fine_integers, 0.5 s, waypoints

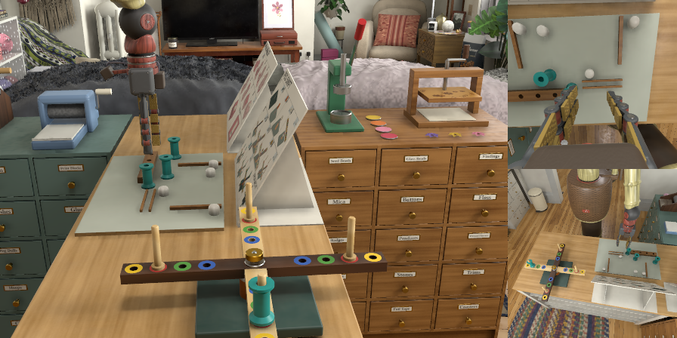R 454 317 150, 1 -1 -100, 2 -100 1, 52. Base. Camera 659 -956 574, 3 93 -37, 100 -4 -1
45415,31712,15038,31297,348,97,5230,0,0,0

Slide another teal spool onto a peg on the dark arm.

43092,38085,11682,31390,344,56,5232,-7,5,1
